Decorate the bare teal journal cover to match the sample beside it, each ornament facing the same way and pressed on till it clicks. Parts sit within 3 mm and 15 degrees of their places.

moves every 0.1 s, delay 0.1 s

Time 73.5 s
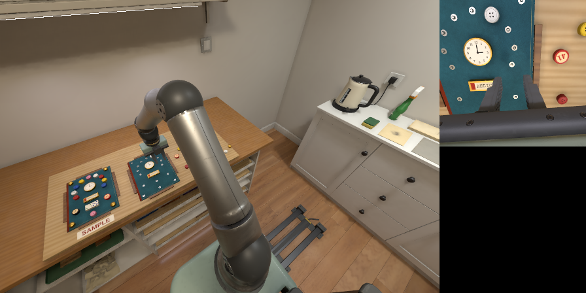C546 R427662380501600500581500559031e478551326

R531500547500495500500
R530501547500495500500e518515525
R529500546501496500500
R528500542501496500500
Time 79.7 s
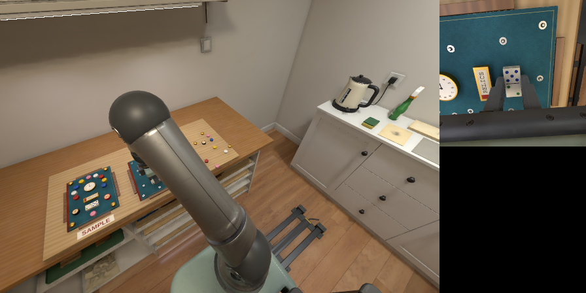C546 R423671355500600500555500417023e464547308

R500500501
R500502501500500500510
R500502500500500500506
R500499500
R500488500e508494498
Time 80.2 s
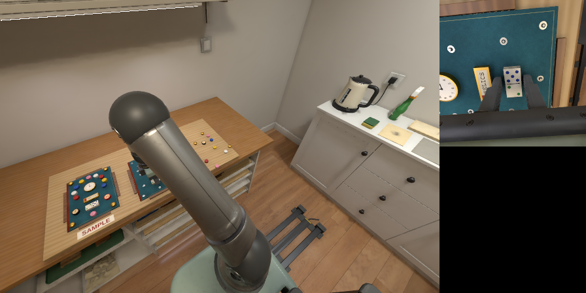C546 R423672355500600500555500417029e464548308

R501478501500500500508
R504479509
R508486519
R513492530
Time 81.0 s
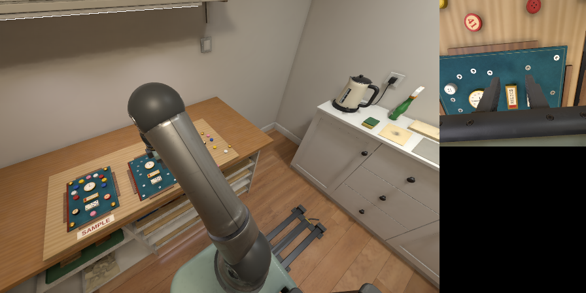C546 R431662373500600500556500417037e471547314

R518500542
R515503533
R510506524
R505509512
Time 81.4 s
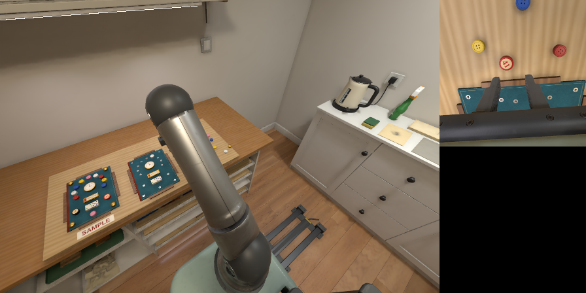C546 R439662390500600500556500417037e473553325

R502510503
R500506500
hold
hold
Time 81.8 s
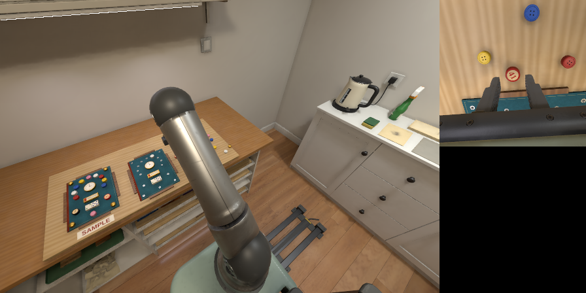C546 R441666394500600500556500417037e473555327

hold
R499511499500498500500
R499521498500497500500
R500518499
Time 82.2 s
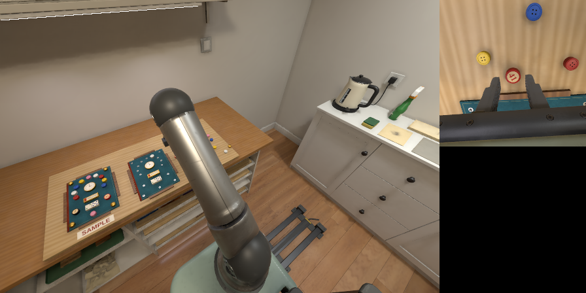C546 R440669394500600500557500418037e472556328

R500510500
hold
R500501500
R500500500500500500463
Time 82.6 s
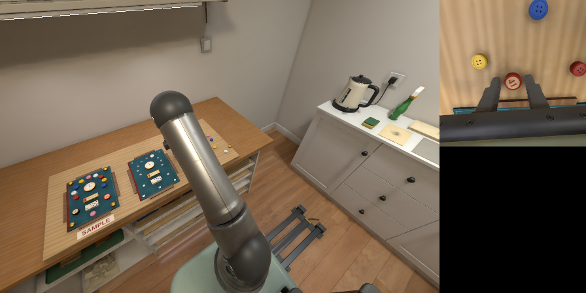C546 R440673394500600500558500419037e471559330

hold
hold
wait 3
R500487500
R500475500500499500500
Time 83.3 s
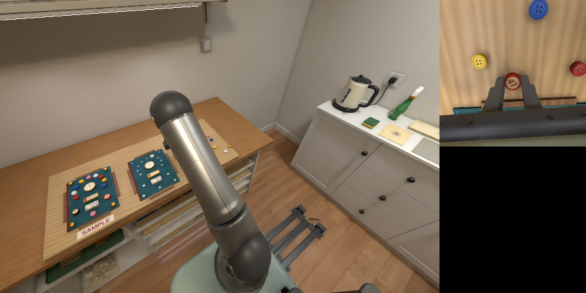C546 R440673394500600500558500419024e471559330

R500478497501493500500
R499488494500486500500
R498493491500478500500
R499496490500471500500
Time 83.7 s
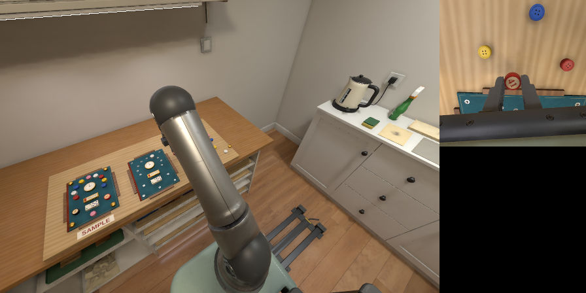C546 R440665393500600500567500426024e474554327

R498498488500467500500
R497499487499465500500
R497499486500464500500
R497501486500464500500
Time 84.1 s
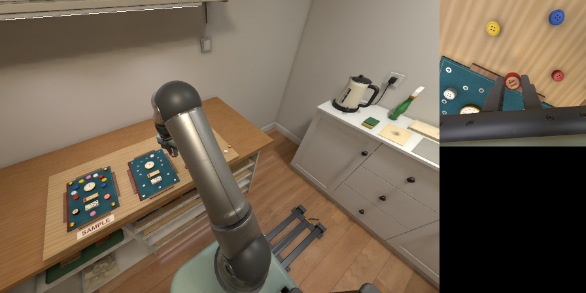C546 R439663388500600500594500466024e477551326

R497500487500465500500
R497500487500465500500
R497500487500465500500
R497500486499465500500e511497503
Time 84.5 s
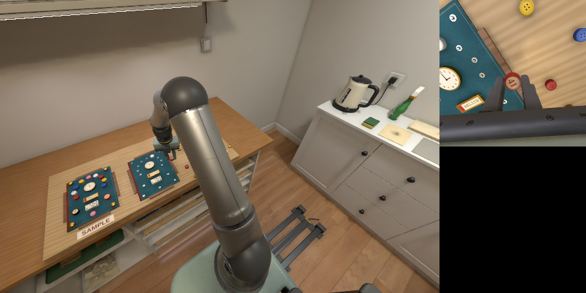C546 R438663382500600500598500521024e481548325

R498500487499465500500
R498500487500464500500
R497500486500464500500
R497500486500465500500
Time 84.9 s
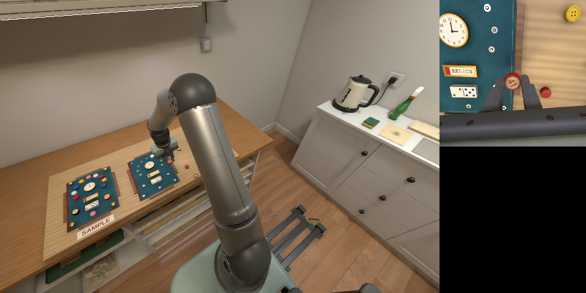C546 R437664376500600500577500564024e485547326

R497500487500465500500
R498500487500465500500
R498500488500466500500
R498500488500469500500
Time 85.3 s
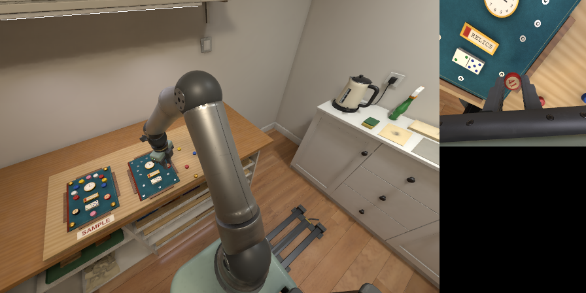C546 R435663370500600500525500597024e489546326

R498502490500475500500
R498504493500482500500
R499505497500491500500
R500506499
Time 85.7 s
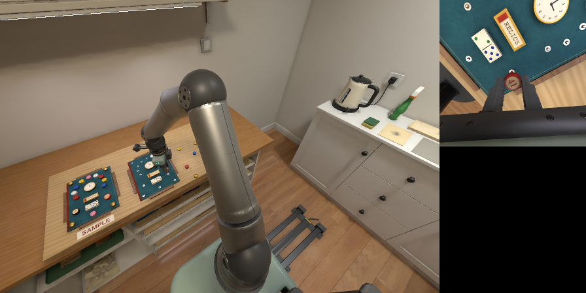C546 R434664365500600500486500599024e490546327

R500504500500500500500
hold
hold
R501508501500502500500
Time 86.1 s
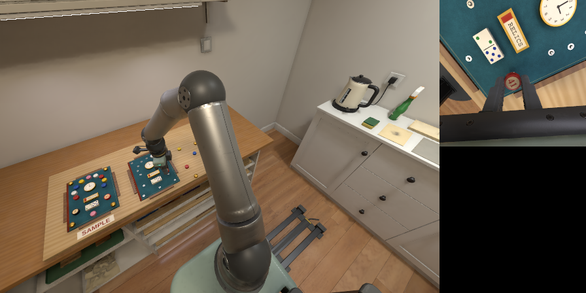C546 R434666365500600500483500599024e490547327

R501515501499503500500
R500516500
R500513499500501500500
R500510500
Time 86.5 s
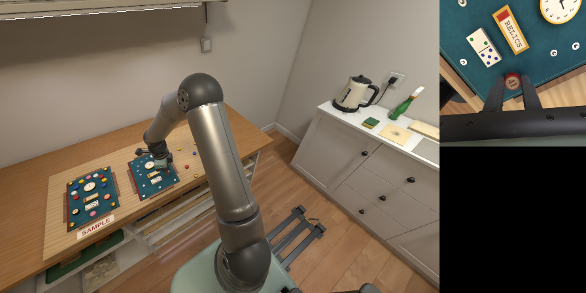C546 R435671365500600499486501599024e489549330

R500508500
R500502500
R500497500
R500495500
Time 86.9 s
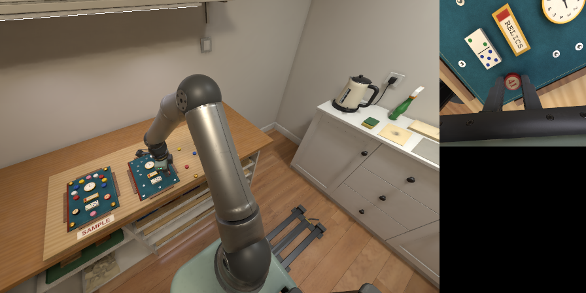C546 R435672365500600500487500599024e488549330

hold
hold
hold
R500502500
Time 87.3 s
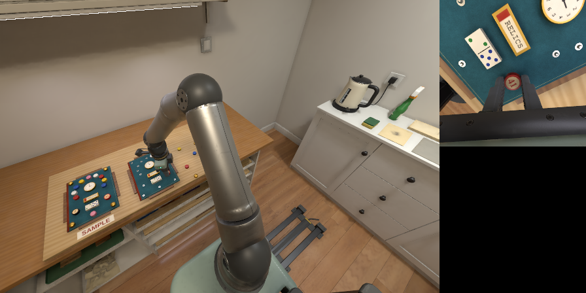C546 R435671365500600500487501599024e488549329

R500504500500500501510
R500503500500500501507
hold
hold
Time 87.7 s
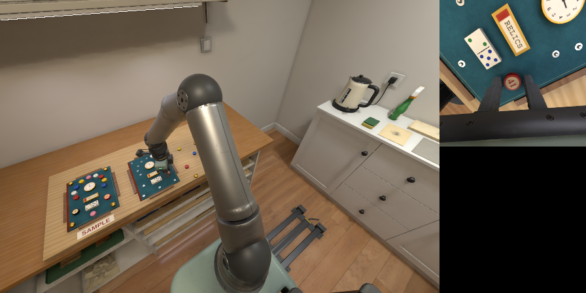C546 R435672365499600500487500599031e488549330

R500498500
R500488500
R502477501500500500506
R509479507500501500500
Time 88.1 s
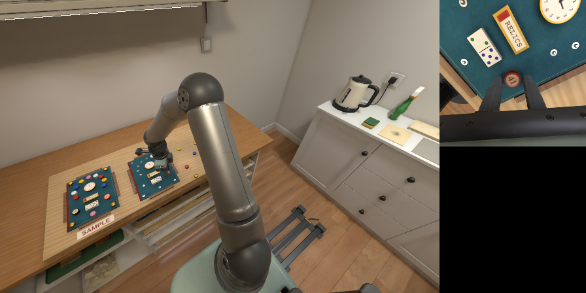C546 R435668365499600500487500599031e489548329

R519486514
R530491523500502500500
R539494529500503500500
R544497533500503500500
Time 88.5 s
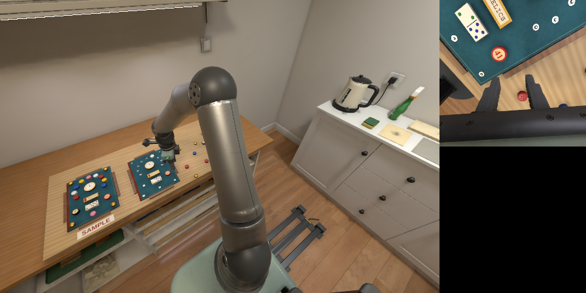C546 R445662373499600500489500599037e496545327

R546499534500503500500
R547500535500503499500e526505512
R546501534500503499500
R545501533500503500500
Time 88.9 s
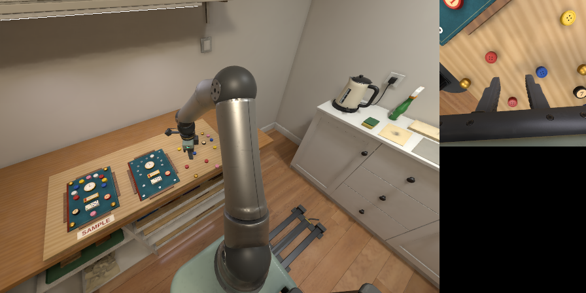C546 R466662388500600500494500600037e507546331

R542501531
R533503525500502500500
R523506517
R512508509
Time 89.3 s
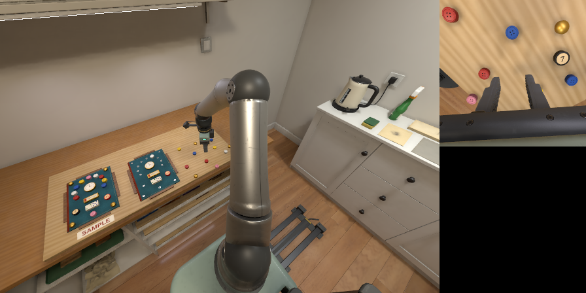C546 R482663400499600499497501600037e516549336

R503510502
R500507500
R500502500
hold
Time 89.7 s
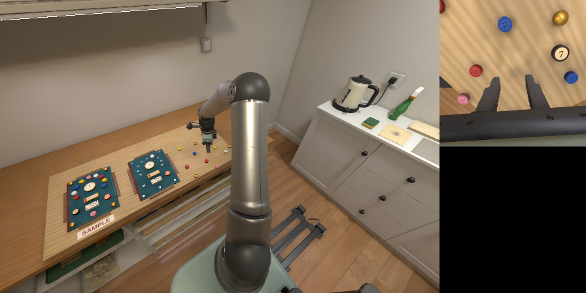C546 R485666401500600499497501600037e517552338

hold
R492496519501501500500
R484491538
R480491544500502499500
R482493540
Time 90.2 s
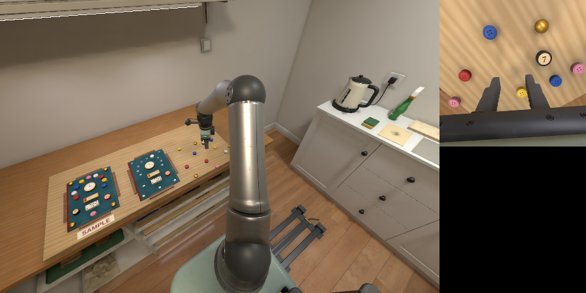C546 R482665407500600500498500600037e515556342

R489503525
R497512508
R500509500
hold
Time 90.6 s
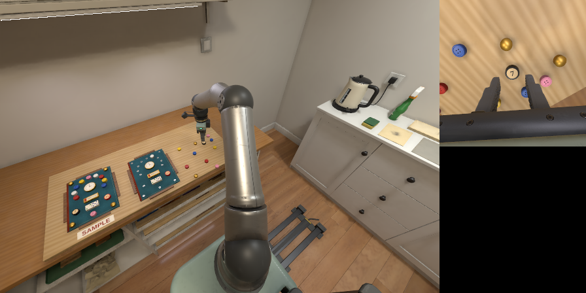C546 R476665421501600500500500600037e510564349

hold
hold
R501512500500500501500
R501522500
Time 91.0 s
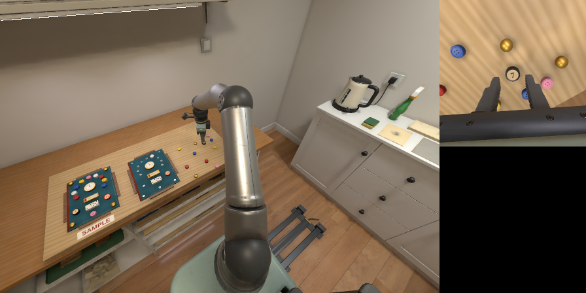C546 R476666421500600500500500600037e510564349

R501519500
R499510500
R500504500
R500501500
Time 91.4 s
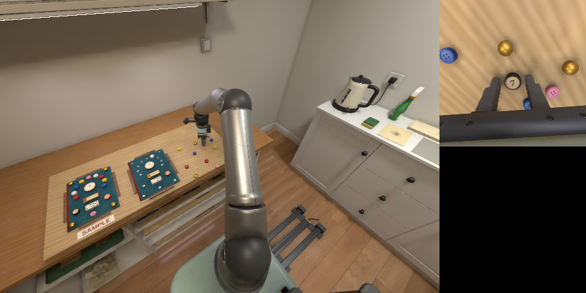C546 R476673421500600500499500600037e510568351

hold
R500500500500500500463
hold
hold
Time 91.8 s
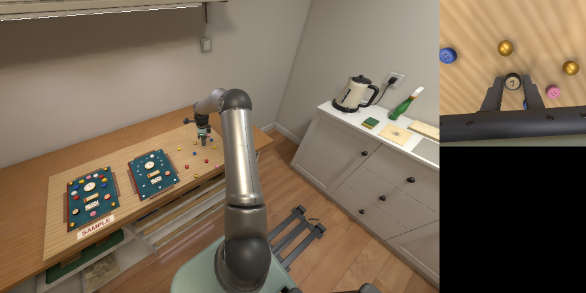C546 R476673421500600500500500600025e510568351

hold
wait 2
R500486500
R499474499500501500500
R493478491500504500500
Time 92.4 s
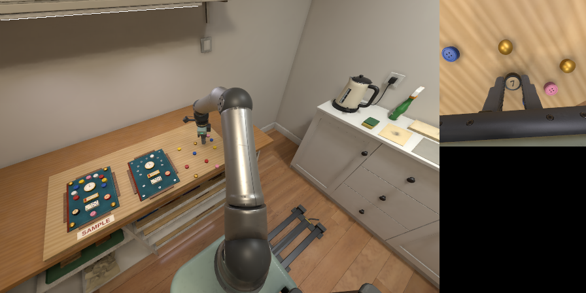C546 R476671421500600500499500600025e511567350

R484489483500508500500
R475494473500512500500
R468495465499515500500
R464497460499517500500
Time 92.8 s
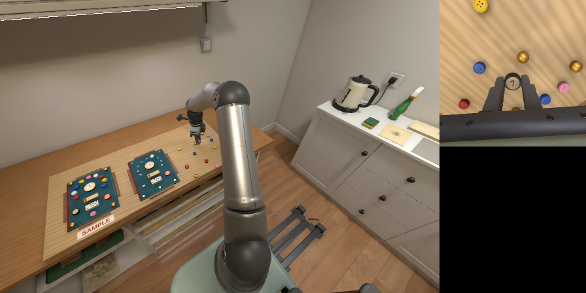C546 R468664412499600501515500599025e507560345

R462499459500519500500
R462500458500520500500
R462500458499519500500
R462500458499519500500
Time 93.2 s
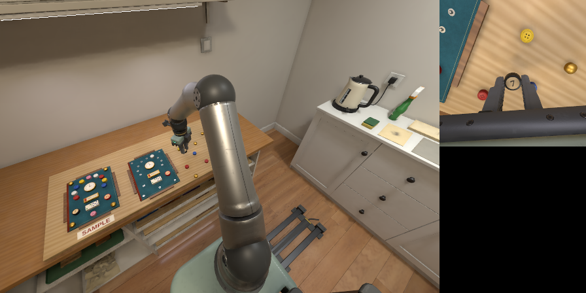C546 R451664393499600500543500590025e496552336

R461500458500519500500
R461500458500519500500e478493481
R462499458499519500500
R462500458499519500500
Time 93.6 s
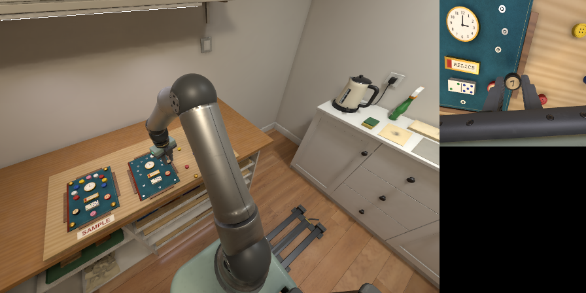C546 R433664375500600500567500574025e485548327

R461500458500519500500
R463500460500518500500
R467500463500517500500
R473501471500514500500
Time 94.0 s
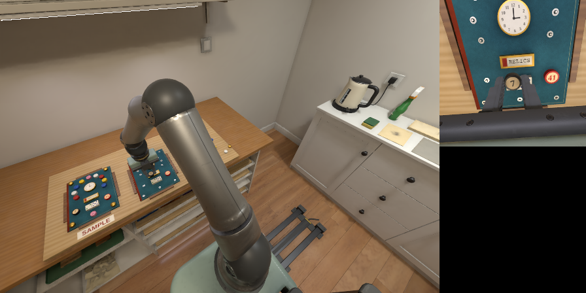C546 R418664358500600500584500555025e475547318

R481503480500509500500
R490506490499505501500
R497506496
R500504500500500500500
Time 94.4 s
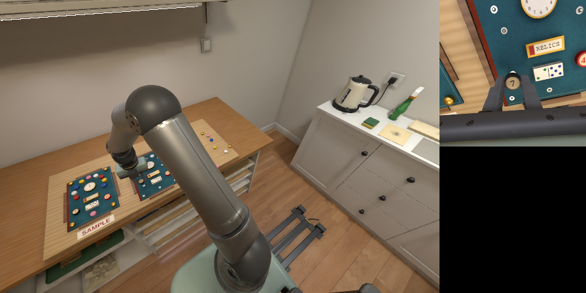C546 R409665349499600500591501541025e468547313

R500501500
hold
hold
R501508500
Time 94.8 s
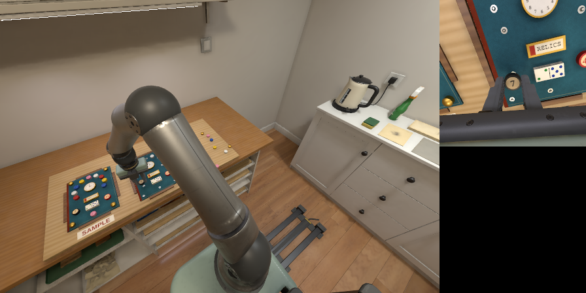C546 R409666349499600500591501541025e468548313

R501516500500500499500
R500517500
R500513500
R501510500
